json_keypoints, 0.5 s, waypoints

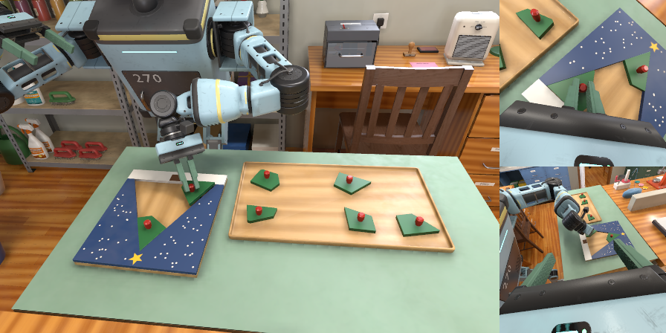R 412 -129 343, 15 85 -51, 99 -10 13, 110. L 521 193 46, 54 32 -78, 52 -85 0, 15. Base. Camera 1134 441 593, -78 -13 -61, -13 99 -4
{"right": {"points": [393.8, -231.1, 403.7, 348.2, -122.9, 334.1, 476.4, -136.0, 351.1]}, "left": {"points": [456.5, 153.5, 140.0, 529.7, 177.7, 46.4, 511.7, 207.3, 46.4]}, "base": [0.0, 0.0, 0.000]}

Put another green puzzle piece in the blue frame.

{"right": {"points": [393.7, -231.0, 403.8, 348.1, -122.8, 334.2, 476.3, -135.9, 351.2]}, "left": {"points": [454.7, 156.3, 130.7, 524.2, 186.7, 37.2, 513.8, 203.8, 37.1]}, "base": [0.0, -0.1, 0.000]}
